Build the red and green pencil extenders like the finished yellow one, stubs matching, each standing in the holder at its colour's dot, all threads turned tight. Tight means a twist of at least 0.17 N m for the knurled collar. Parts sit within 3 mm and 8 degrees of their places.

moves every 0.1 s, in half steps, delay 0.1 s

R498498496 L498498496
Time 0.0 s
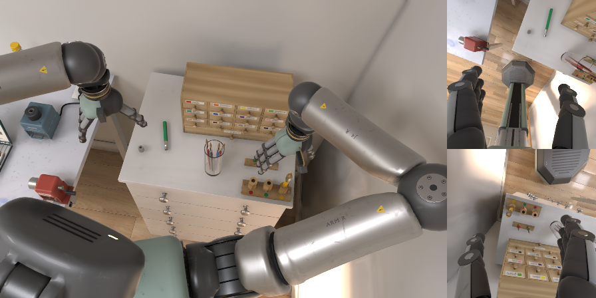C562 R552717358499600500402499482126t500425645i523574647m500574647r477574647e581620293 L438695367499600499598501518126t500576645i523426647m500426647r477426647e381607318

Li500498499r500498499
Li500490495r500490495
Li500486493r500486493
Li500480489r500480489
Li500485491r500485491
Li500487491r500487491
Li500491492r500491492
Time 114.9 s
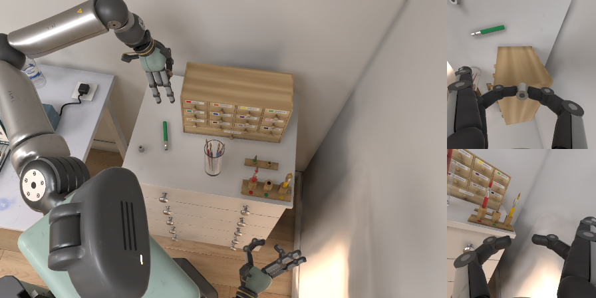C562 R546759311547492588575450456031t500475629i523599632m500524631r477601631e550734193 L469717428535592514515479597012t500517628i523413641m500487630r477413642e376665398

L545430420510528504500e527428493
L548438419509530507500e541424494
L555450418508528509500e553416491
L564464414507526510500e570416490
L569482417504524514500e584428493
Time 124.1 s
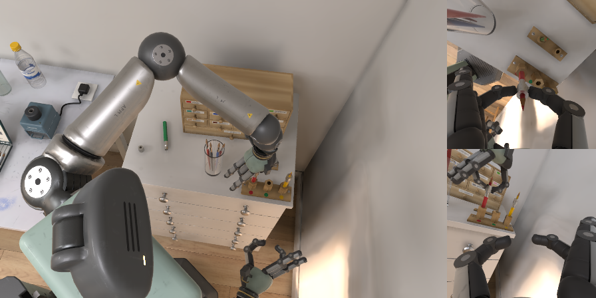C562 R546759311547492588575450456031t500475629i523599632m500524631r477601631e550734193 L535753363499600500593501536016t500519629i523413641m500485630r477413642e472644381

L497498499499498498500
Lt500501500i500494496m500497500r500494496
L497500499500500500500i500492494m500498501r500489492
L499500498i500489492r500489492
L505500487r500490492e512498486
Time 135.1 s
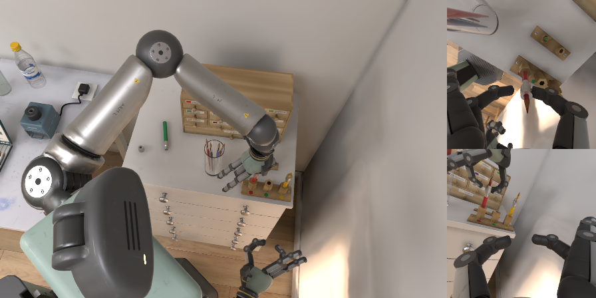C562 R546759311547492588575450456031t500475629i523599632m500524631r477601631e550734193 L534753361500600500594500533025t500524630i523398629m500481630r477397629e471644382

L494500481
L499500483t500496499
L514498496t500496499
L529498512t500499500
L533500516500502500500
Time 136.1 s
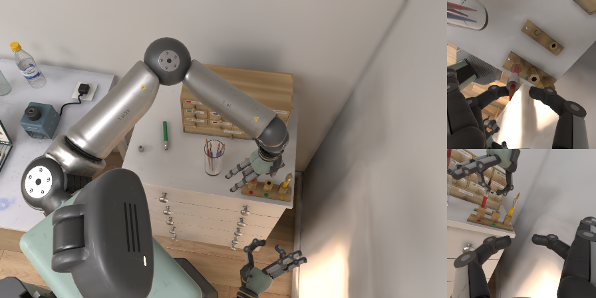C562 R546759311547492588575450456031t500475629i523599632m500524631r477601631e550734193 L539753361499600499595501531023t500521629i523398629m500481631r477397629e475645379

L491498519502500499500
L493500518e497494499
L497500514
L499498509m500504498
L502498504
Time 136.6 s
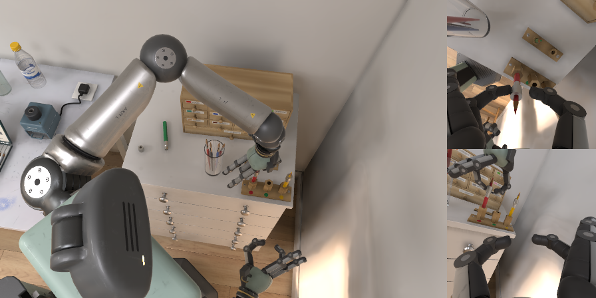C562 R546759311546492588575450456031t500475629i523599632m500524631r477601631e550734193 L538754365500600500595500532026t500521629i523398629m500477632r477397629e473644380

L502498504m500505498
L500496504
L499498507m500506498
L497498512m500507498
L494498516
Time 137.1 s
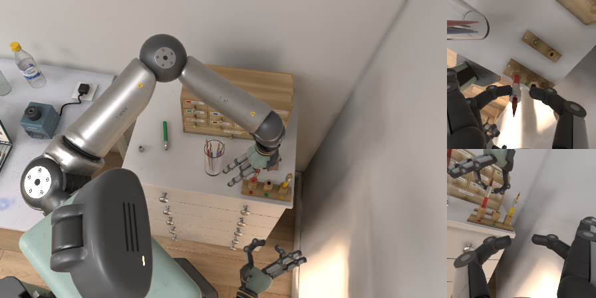C562 R546759311547492588575450456031t500475629i523599632m500524631r477601631e550734193 L538754366500600500595500531025t500521629i523398629m500478631r477397629e473644380

L478498505m500505498
L464498491m500501499
L462496488m500497501
L469498489500502500500
L490500487
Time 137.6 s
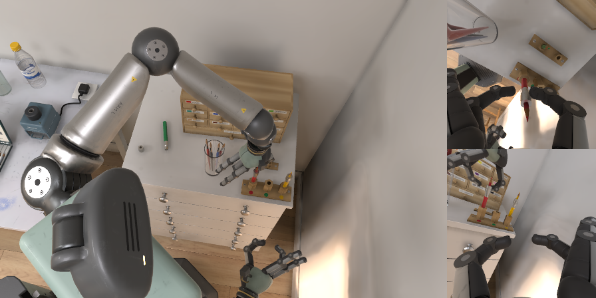C562 R546759311547492588575450456031t500475629i523599632m500524631r477601631e550734193 L531753366500600500595500531021t500521629i523398629m500483630r477397629e469643383

L508500483
L513498484
L508498483
L504498479
L501498478
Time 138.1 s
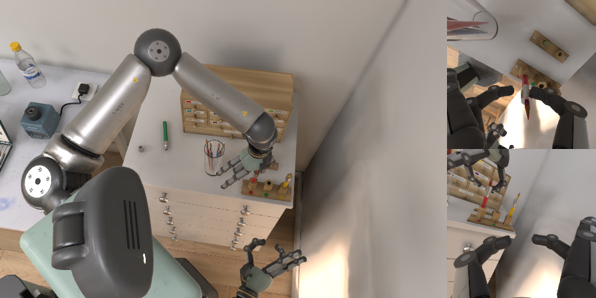C562 R546759311546492588575450456031t500475629i523599632m500524631r477601631e550734193 L533753364500600500595500531024t500523629i523398629m500481630r477397629e470643382

L496500480
L494500481t500497499
L494500481t500496499
L497500484
L510498498
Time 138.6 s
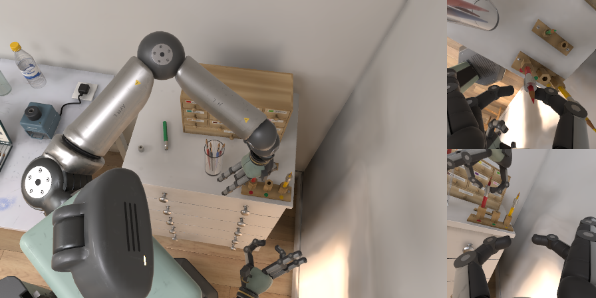C562 R546759311547492588575450456031t500475629i523599632m500524631r477601631e550734192 L533753358500600500595500531023t500522629i523398629m500481630r477397629e472643381

L521498515
L510500524500502500500t500501500
L494500526t500501500
L490498517
L492496506
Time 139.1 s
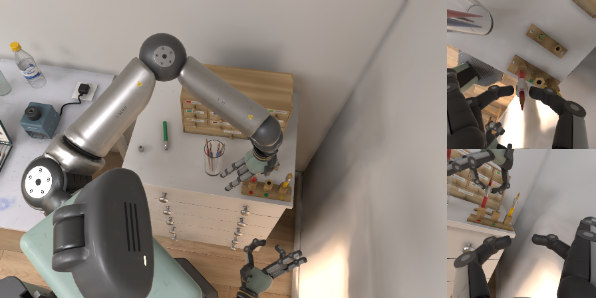C562 R546759311547492588575450456031t500475629i523599632m500524631r477601631e550734193 L536754363499600500595501530022t500521629i523398629m500481630r477397629e473644381

hold
hold
L498500501500498500500
L498502501500496500500
L497500499500494500500
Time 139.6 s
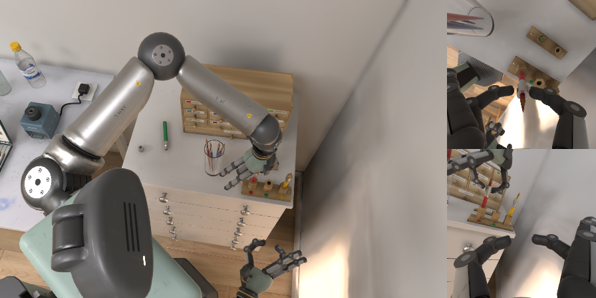C562 R546759311547492588575450456031t500475629i523599632m500524631r477601631e550734193 L535754363499600500595500531023t500521629i523398629m500481630r477397629e472644381

L497498499500488500500
L497498499500470500500
L497500499499452498500e499510507
L498500501499432498500
L496498502500424500500
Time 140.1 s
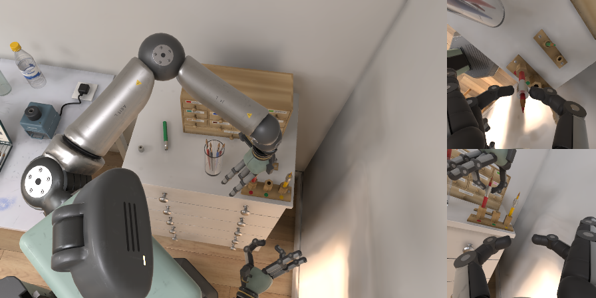C562 R546759311547492588575450456031t500475629i523599632m500524631r477601631e550734193 L536754363500600500582500557023t500521629i523398629m500481630r477397629e472646382

L497498499500450500500
L497498499500482500500
hold
hold
Lt500498500m500501500
Lt500495500m500505500
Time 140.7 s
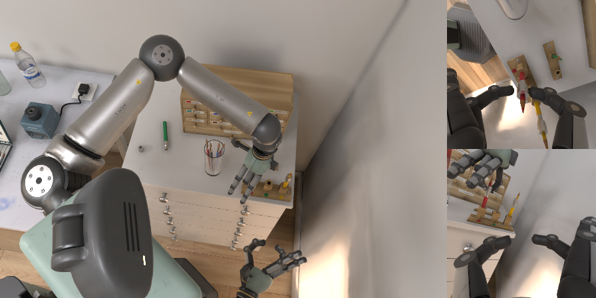C562 R546759311547492588575450456031t500475629i523599632m500524631r477601631e550734193 L535754363500600500561500579023t500521629i523398629m500481630r477397629e472648384

L497500499500502500500
Lt500496500m500505500
L498498501500502500500t500499500m500505500
Lt500495496i500502502m500511494r500503502
L496498500500506500500t500488492i500506505m500521486r500506505
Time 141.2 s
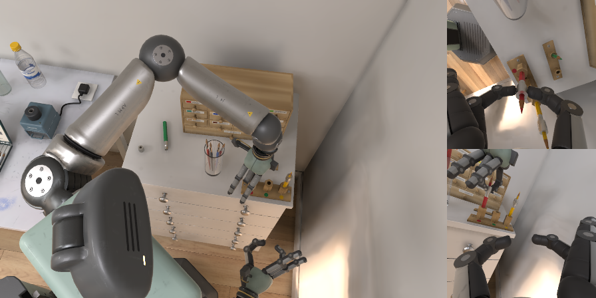C562 R546759311547492588575450456031t500475629i523599632m500524631r477601631e550734193 L536754363499600500562500578014t500518629i523398629m500486631r477397629e472648384

L496500500500510500500t500482487m500527478r500506505
L497498499499516498500i500506505r500506505
L498498501499520498500t500481488i500506505m500528479r500506505
L498498501500524500500i500507505r500507505
L497498499502524499500i500507505r500507504
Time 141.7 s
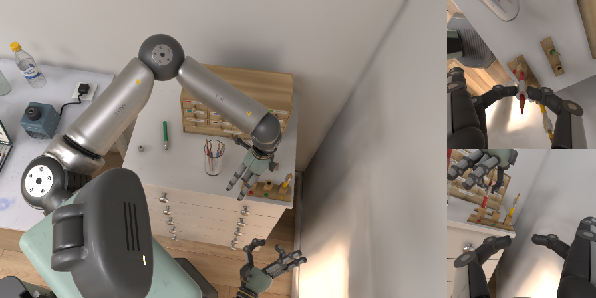C562 R546759311547492588575450456031t500475629i523599632m500524631r477601631e550734193 L535754363500600499572501569012t500516628i523405636m500487630r477406636e471648384

L497498499502524499500r500507504
L497498499500524500500i500505503r500507504
L497498499500524500500m500529478r500507504
L497498499499524498500r500507504e501490493
L497498499499524498500i500504502r500506503
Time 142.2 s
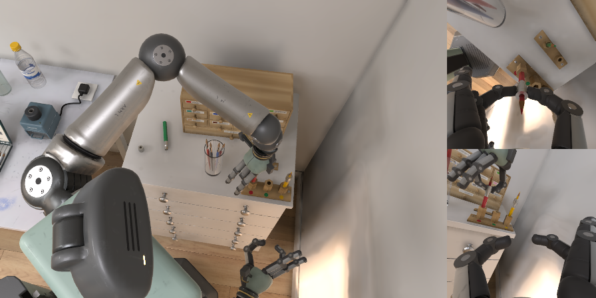C562 R546759311547492588575450456031t500475629i523599632m500524631r477601631e550734193 L535754363499600500586501550012t500516628i523414641m500487630r477417643e472646382

L496498500502524499500
L498498501502524499500
L498498501500524500500i500503502r500502501
L497498499500528500500
L497498499499532498500
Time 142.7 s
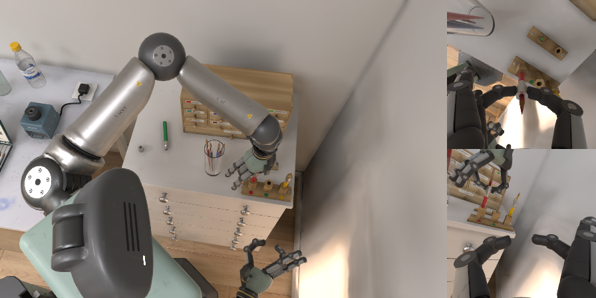C562 R546759311547492588575450456031t500475629i523599632m500524631r477601631e550734192 L535754363499600500596501529012t500516628i523418644m500487630r477422645e472644381

L497498499499534498500i500500499
L496498502501534497500
L498498501502528499500
L497498499500520500500i500503501
hold
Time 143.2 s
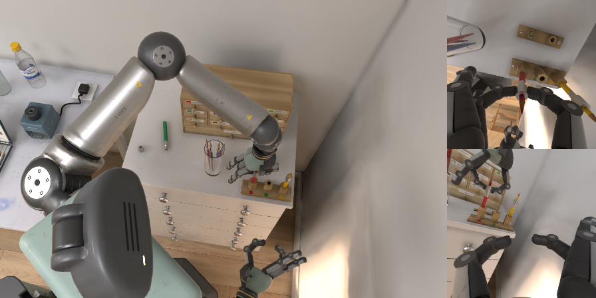C562 R546759311547492588575450456031t500475629i523599632m500524631r477601631e550734192 L535754363499600500600501500012t500516628i523419643m500487630r477422645e473642379

hold
Lt500486491m500523484
Lt500495498i500499500m500509496
L497498499501498497500t500501500i500498499m500501500
L497498499499494498500m500499500
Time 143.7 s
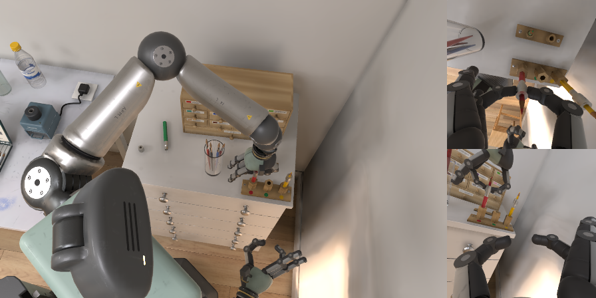C562 R546759311547492588575450456031t500475629i523599632m500524631r477601631e550734193 L535754363499600500600501498012t500516629i523421644m500486630r477422645e473642379

L498500501500490500500t500501500
L498500501500484500500t500501499m500499499
L497498499500468500500t500503499m500498499
L496498500500448500500t500505500i500493496m500495500r500492496
L496500500500422500500i500486492r500486492e500516511
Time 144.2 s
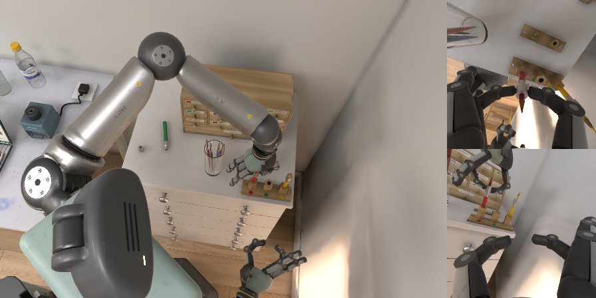C562 R546759311547492588575450456031t500475629i523599632m500524631r477601631e550734193 L535754363500600500598500518018t500519628i523420644m500484630r477422645e472643380

L497500499500406500500t500502501i500484490r500481488
L498498501500414500500i500486491m500499500r500485490
L498498501500436500500i500491493r500489492
L497498499500464500500i500494495r500493494
Lr500495496
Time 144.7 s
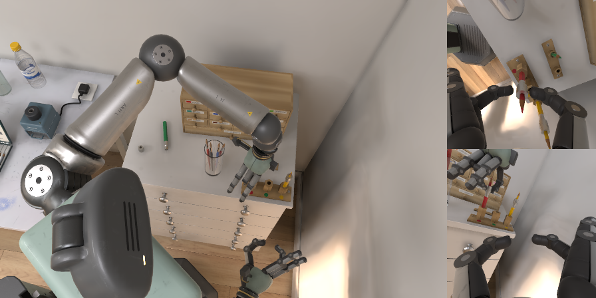C562 R546759311547492588575450456031t500475629i523599632m500524631r477601631e550734193 L536754363499600500563501578024t500522629i523400632m500480630r477401632e472648384

Li500496496
Li500496496
Lt500498500m500502500
Lt500495500m500505500
hold
Lt500496500m500505500
L498498501500502500500t500497500m500505500
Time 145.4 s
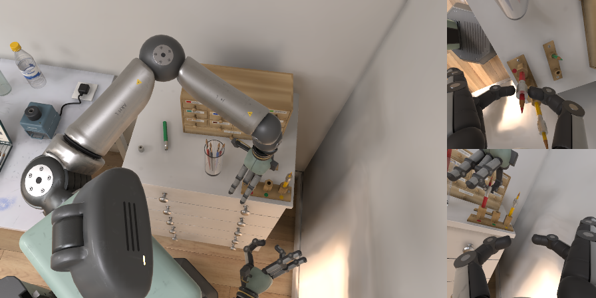C562 R546759311547492588575450456031t500475629i523599632m500524631r477601631e550734193 L535754363499600500562501579018t500519629i523402633m500484630r477397629e472649384

Lt500499498i500496496m500505497
L496498500499502498500t500491494i500498499m500516490r500503502
L496500500499506498500t500484489i500501501m500525481r500506505
L498498501500510500500t500482488i500505504m500526480r500506505
L498498501500516500500t500481488i500507505m500528480r500506505
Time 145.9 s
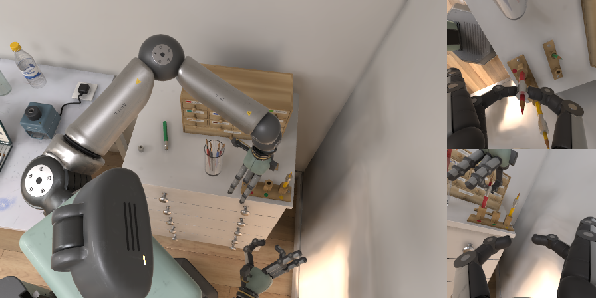C562 R546759311547492588575450456031t500475629i523599632m500524631r477601631e550734193 L535754363500600499564501577012t500517628i523401633m500487629r477400631e471648384

L497498499502520499500i500507505r500506505
L497498499502522499500i500505503r500507505
L497500499500524500500i500506504r500507505
L498500501500526500500i500507504m500528479
L498498501500524500500i500506504r500505503
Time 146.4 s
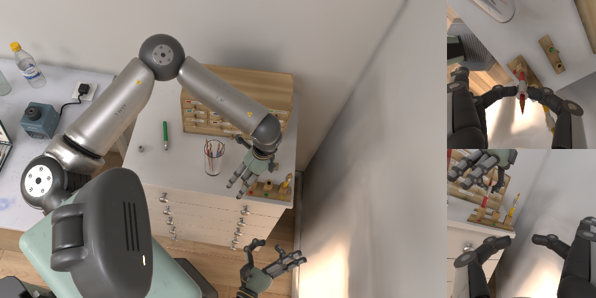C562 R546759311547492588575450456031t500475629i523599632m500524631r477601631e550734193 L535754363499600500577501564012t500516628i523410639m500487630r477409639e472647383

L497498499499524498500e501490493
L497498499501524497500i500503502
L498498501502524499500i500501500r500503501
L497498499500524500500
L497498499499524498500r500503502
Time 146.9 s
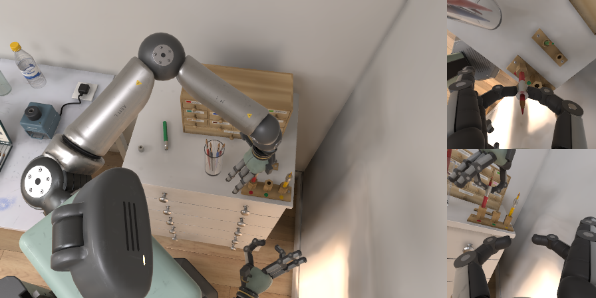C562 R546759311547492588575450456031t500475629i523599632m500524631r477601631e550734193 L535754363499600500590501544012t500516628i523417643m500487630r477415642e472645381

L497498499501524497500i500502501r500505502
L497498499502528499500
L497498499500532500500i500504502r500502501
L497498499500526500500r500502501
L496498502502518499500
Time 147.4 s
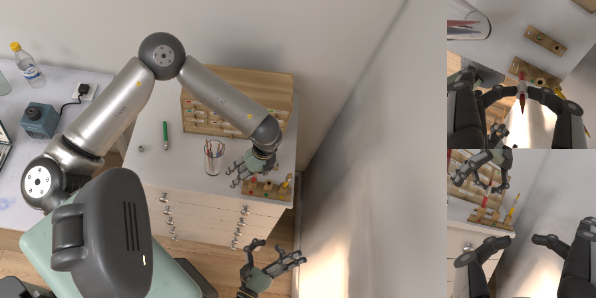C562 R546759311547492588575450456031t500475629i523599632m500524631r477601631e550734193 L535754363499600500598501520012t500516629i523419644m500487630r477421645e472643380

L496498502501514497500
L496498502499512498500
L496498502500512500500
L496498502502512499500
L496498502501510497500
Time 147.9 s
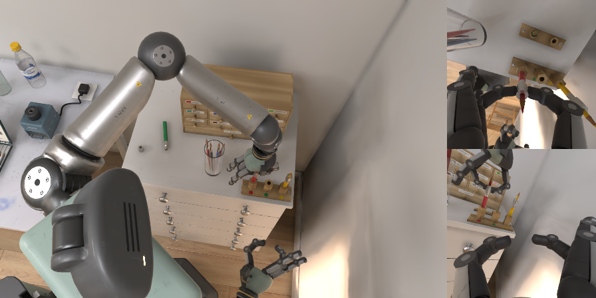C562 R546759311547492588575450456031t500475629i523599632m500524631r477601631e550734193 L535754363499600499600501507012t500516629i523421645m500487630r477422645e473642380

L497498503499506498500
L497498503500506500500
L497498503502506499500
L497498503502506499500
L497498503500506500500
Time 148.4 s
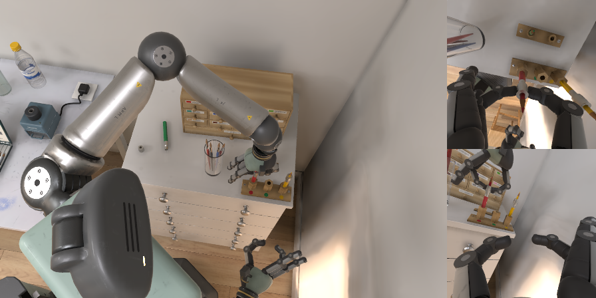C562 R546759311547492588575450456031t500475629i523599632m500524631r477601631e550734193 L535754363499600500600501500012t500516629i523421645m500487630r477422645e473642379

hold
hold
Lt500486491i500501500m500523485
L496498502499498498500t500495497m500509496
L496498502499496498500t500501500i500499500m500501500
L496498502500494500500i500499500m500499500
